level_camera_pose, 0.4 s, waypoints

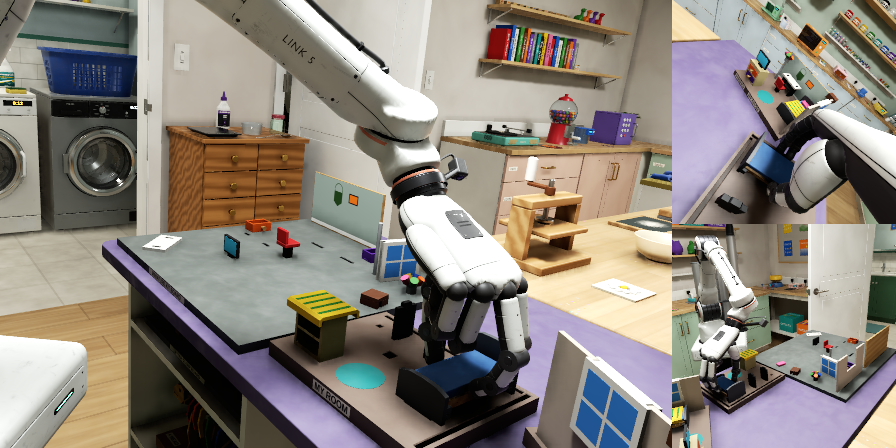R 175 315 601, 0 100 -1, 63 0 -78, 52, tips 21 28 177, 34 102 178, 9 102 178, -15 61 79, -31 60 72. Base. Camera 378, 2 26 96, 100 -10 0
R544579400500600499563500422052t500500500i500500500m500500500r500500500l500500500 B500500500

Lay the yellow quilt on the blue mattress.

R544579400499600499563500422065t500496500i500508500m500508500r500497507l502495507
